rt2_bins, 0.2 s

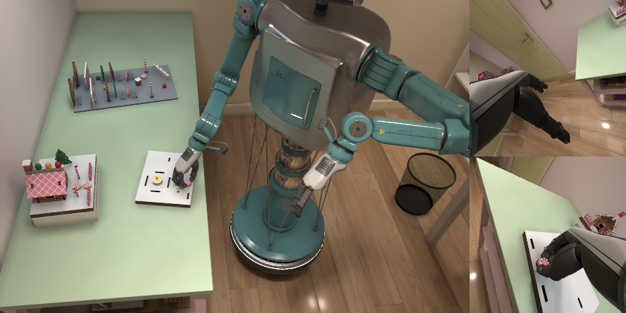R 455 -140 37, -1 2 -100, 99 -11 -1, 16, tips 16 30 124, 22 61 125, 4 61 125. L 412 294 313, 0 0 -100, -100 0 0, 96, tips 15 12 123, 21 -106 124, 4 -106 125. Base. Camera 1052 567 1162, -52 -44 -73, -69 73 6

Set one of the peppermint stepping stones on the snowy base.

0 127 128 126 128 128 128 254 128 128 128 128 128 128 128 128 128 128 128 128 128 128 128 0 128 128 128 128 128 128 128 128 128 128 128 128
